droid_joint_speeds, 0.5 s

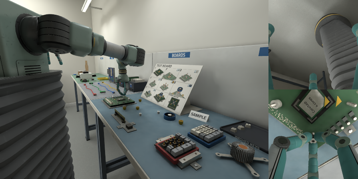R joints 75 49 -80 76 -132 103 130, 560 -378 49, 0 -1 -100, 71 70 -1, 7, tips 0 -11 146, 10 5 146, -11 6 146. L joints 108 27 -87 106 -112 118 -50, 444 90 283, 0 0 -100, 0 -100 0, 142, tips 0 82 147, 71 -41 147, -71 -41 147. Torso joints 377. Base. Camera -410 -476 300, 97 2 -22, 1 -100 -1

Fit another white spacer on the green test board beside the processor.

[-0.05, -0.01, 0.01, -0.02, 0.00, -0.05, 0.01, 1.00, 0.000, 0.000, 0.000, 0.000, 0.000, 0.000, 0.000, 0.000, 0.000, 0.00, 0.00, 0.00, 0.00, 0.00, 0.00, 0.00, 0.00, 0.000, 0.000, 0.000, 0.000, 0.000, 0.000, 0.000, 0.000, 0.000, 0.000, 0.000, 0.000, 0.000]
